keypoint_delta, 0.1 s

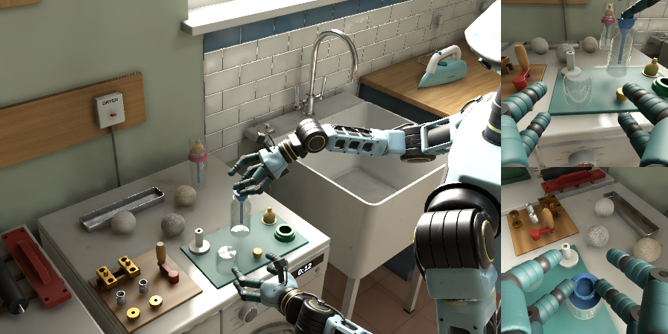R -4 762 1091, -81 56 -18, -22 -1 98, 44, tips 19 -30 131, 19 30 131, -19 18 131, -19 -19 131. L 36 853 871, -53 20 83, 84 0 54, 75, tips 19 46 131, 19 -46 131, -19 -46 131, -19 46 131. Base. Camera 1785, 2 55 84, 100 -3 0

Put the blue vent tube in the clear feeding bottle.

R500514500501500495499500504i500500500m500482493r500518493 L500500500504500502496500497t500500500i500499500m500499500r500501500 B500500500
